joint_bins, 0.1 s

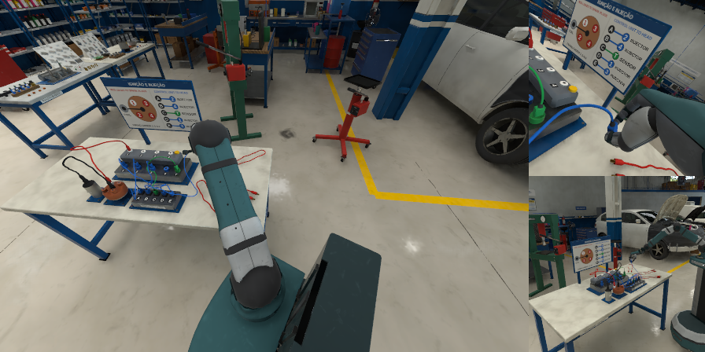R joints 37 48 84 -5 16, 665 -419 980, 33 -4 -94, 63 -73 25, 5, tips 15 33 124, 15 61 125, 7 45 62. Torso joints 673. Base. Head -61 46. Camera -20 103 1626, 34 -60 -72, -87 -49 0

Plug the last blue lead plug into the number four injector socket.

123 132 117 136 142 0 128 130 126 128 125 126 128 128 128 128 128 128 128 128 128
